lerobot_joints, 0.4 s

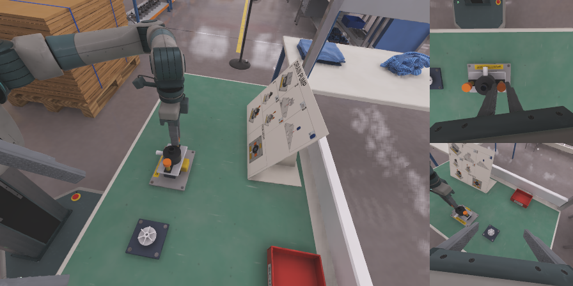R joints 103 40 -58 128 -90 99 63, 527 -127 319, 54 25 -80, 42 -91 0, 128. L joints 92 45 -79 112 -84 100 -105, 555 231 104, 0 0 -100, -14 99 0, 24. Torso joints 566. Base. Camera 714 -188 590, -4 66 -75, 98 16 8
{"right_j1.pos": 103.4, "right_j2.pos": 40.2, "right_j3.pos": -58.1, "right_j4.pos": 128.1, "right_j5.pos": -89.7, "right_j6.pos": 99.2, "right_j7.pos": 63.1, "right_grip.pos": 100, "left_j1.pos": 92.2, "left_j2.pos": 45.5, "left_j3.pos": -79.5, "left_j4.pos": 112.0, "left_j5.pos": -84.2, "left_j6.pos": 100.5, "left_j7.pos": -104.6, "left_grip.pos": 19, "t1.pos": 565.5, "forward.pos": 0.0, "left.pos": 0.0, "turn_left.pos": 0.0}

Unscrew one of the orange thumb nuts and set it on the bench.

{"right_j1.pos": 103.4, "right_j2.pos": 40.3, "right_j3.pos": -58.1, "right_j4.pos": 128.1, "right_j5.pos": -89.8, "right_j6.pos": 99.2, "right_j7.pos": 63.1, "right_grip.pos": 100, "left_j1.pos": 94.0, "left_j2.pos": 45.5, "left_j3.pos": -81.8, "left_j4.pos": 111.9, "left_j5.pos": -83.5, "left_j6.pos": 99.2, "left_j7.pos": -43.8, "left_grip.pos": 14, "t1.pos": 565.8, "forward.pos": 0.0, "left.pos": 0.0, "turn_left.pos": 0.0}
